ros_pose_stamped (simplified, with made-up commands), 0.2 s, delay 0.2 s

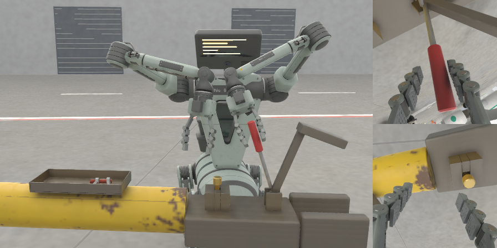R 501 -157 725, 23 -13 -97, 50 87 0, 75. L 564 17 773, 67 21 -72, 9 93 35, 44. Camera 1684 -221 1040, -98 2 -19, 2 100 0
right_pose: {position: {x: 0.5007, y: -0.1570, z: 0.7249}, orientation: {x: 0.257, y: 0.958, z: -0.034, w: 0.127}}
right_gripper: {position: 0.0753}
left_pose: {position: {x: 0.5638, y: 0.0169, z: 0.7734}, orientation: {x: 0.105, y: 0.921, z: 0.151, w: 0.344}}
left_gripper: {position: 0.0443}

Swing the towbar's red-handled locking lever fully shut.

right_pose: {position: {x: 0.5007, y: -0.1569, z: 0.7246}, orientation: {x: 0.257, y: 0.957, z: -0.034, w: 0.127}}
left_pose: {position: {x: 0.5516, y: 0.0135, z: 0.7871}, orientation: {x: 0.105, y: 0.921, z: 0.151, w: 0.344}}
left_gripper: {position: 0.0753}
